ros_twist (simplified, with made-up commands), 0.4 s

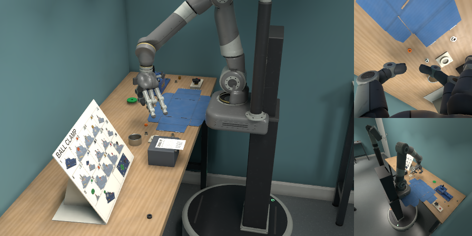R 449 132 110, 4 3 -100, -73 69 0, 29, tips 0 -27 158, 30 125 157, 0 25 160, -30 123 159. Base. Camera -110 1823 953, 21 -87 -45, -97 -23 -1

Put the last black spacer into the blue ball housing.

twist: {linear: {x: -0.073, y: 0.221, z: -0.007}, angular: {x: 0.03, y: -0.02, z: 0.15}}
gripper: {position: 0.029}
thumb: {thumb_x: 0.000, thumb_y: 0.000, thumb_z: 0.000}
index: {index_x: 0.000, index_y: 0.000, index_z: 0.000}
middle: {middle_x: 0.000, middle_y: 0.000, middle_z: 0.000}
ring: {ring_x: 0.000, ring_y: 0.000, ring_z: 0.000}
cmd_vel: {linear: {x: 0.000, y: 0.000}, angular: {z: 0.000}}
